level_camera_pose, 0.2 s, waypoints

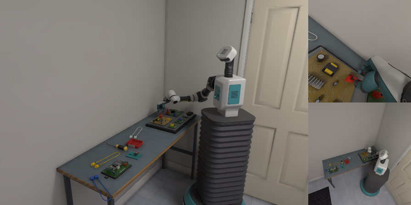R 76 788 2104, 1 100 2, -85 -1 52, 11, tips 15 28 125, 15 66 126, 7 43 74, -10 41 64, -22 39 58. Base. Camera 888, 0 31 95, 100 -1 0
R519697776501600502415499552011t500500500i500500500m500500500r500500500l500500500 B500500500

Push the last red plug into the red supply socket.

R519697776502600503415500553012t499500500r500500502l500500502
